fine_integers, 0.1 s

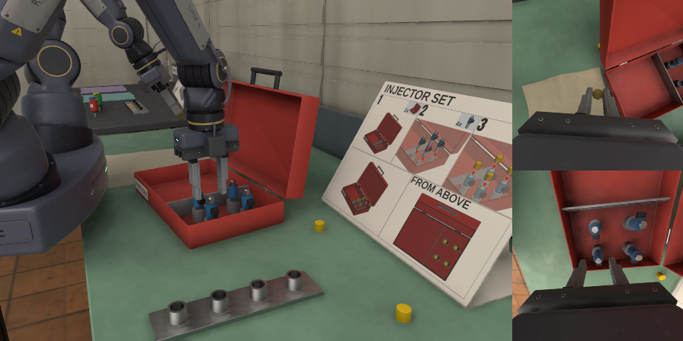R 394 -107 92, 0 0 -100, 93 37 0, 42. L 337 268 179, 49 -4 -87, -10 -100 -1, 18. Base. Camera 364 -840 382, 15 93 -33, 99 -17 -1
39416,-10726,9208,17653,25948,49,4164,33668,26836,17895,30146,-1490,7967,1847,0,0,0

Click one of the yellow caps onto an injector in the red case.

39187,-11398,11553,17765,25881,43,4164,34595,24239,17628,30087,-1478,8022,987,-12,-6,0
